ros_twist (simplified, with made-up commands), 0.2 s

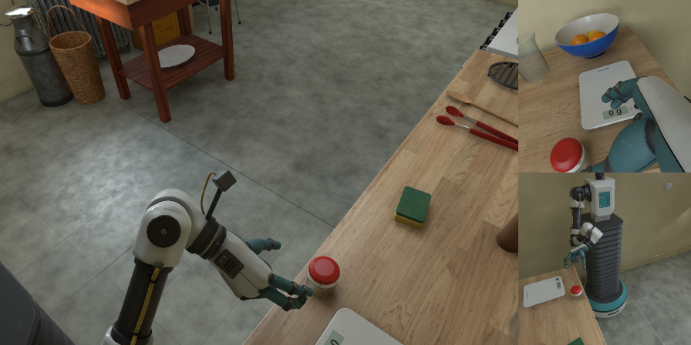R 448 -350 142, 68 -34 -65, -45 -89 -1, 89, tips 15 -5 124, 24 99 125, 7 99 125, -10 40 66, -21 39 60. Camera 152 -520 728, 55 43 -72, 62 -79 0

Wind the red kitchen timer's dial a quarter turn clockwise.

twist: {linear: {x: -0.047, y: 0.039, z: 0.035}, angular: {x: -0.07, y: -0.03, z: 0.30}}
gripper: {position: 0.089}
thumb: {thumb_x: 0.000, thumb_y: 0.000, thumb_z: 0.000}
index: {index_x: 0.000, index_y: 0.000, index_z: 0.000}
middle: {middle_x: 0.000, middle_y: 0.000, middle_z: 0.000}
ring: {ring_x: 0.000, ring_y: 0.000, ring_z: 0.000}
little: {little_x: 0.000, little_y: 0.000, little_z: 0.000}
